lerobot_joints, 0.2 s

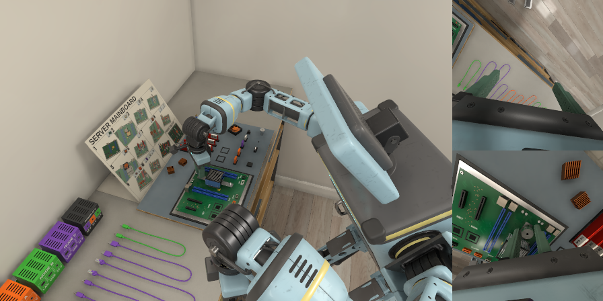R joints 118 57 -88 96 -90 92 24, 532 -342 71, 0 0 -100, 27 -96 0, 28. L joints 155 33 -103 84 118 -101 50, 525 199 300, 0 0 -100, 0 100 0, 110. Torso joints 379. Base. Camera 585 462 947, -14 -71 -69, -98 18 0
{"right_j1.pos": 118.3, "right_j2.pos": 56.8, "right_j3.pos": -87.6, "right_j4.pos": 96.2, "right_j5.pos": -90.0, "right_j6.pos": 91.9, "right_j7.pos": 23.7, "right_grip.pos": 25, "left_j1.pos": 154.6, "left_j2.pos": 33.3, "left_j3.pos": -102.6, "left_j4.pos": 83.6, "left_j5.pos": 118.5, "left_j6.pos": -100.8, "left_j7.pos": 49.7, "left_grip.pos": 100, "t1.pos": 379.4, "forward.pos": 0.0, "left.pos": 0.0, "turn_left.pos": 0.0}

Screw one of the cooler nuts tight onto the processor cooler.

{"right_j1.pos": 117.6, "right_j2.pos": 56.7, "right_j3.pos": -86.6, "right_j4.pos": 96.2, "right_j5.pos": -90.4, "right_j6.pos": 92.4, "right_j7.pos": -4.3, "right_grip.pos": 25, "left_j1.pos": 154.6, "left_j2.pos": 33.3, "left_j3.pos": -102.6, "left_j4.pos": 83.6, "left_j5.pos": 118.5, "left_j6.pos": -100.8, "left_j7.pos": 49.7, "left_grip.pos": 100, "t1.pos": 379.4, "forward.pos": -0.1, "left.pos": -0.1, "turn_left.pos": 0.0}
